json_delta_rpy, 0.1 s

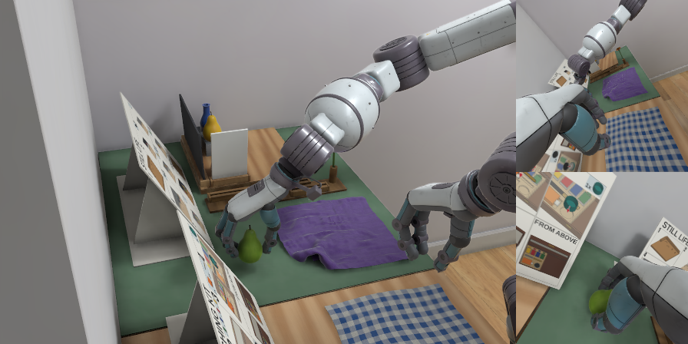R 807 151 61, 1 0 -100, 98 20 1, 48, tips 21 22 153, 30 92 154, 5 90 154. L 487 352 235, 0 0 -100, -64 77 0, 23, tips 22 -36 154, 30 -80 155, 6 -80 154. Base. Camera 705 1078 807, 8 -85 -51, -100 -10 1

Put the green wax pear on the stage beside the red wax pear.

{"right": {"position": {"x": -13.6, "y": -17.6, "z": 1.8}, "grip": 0.28}, "left": {"grip": 0.20}}
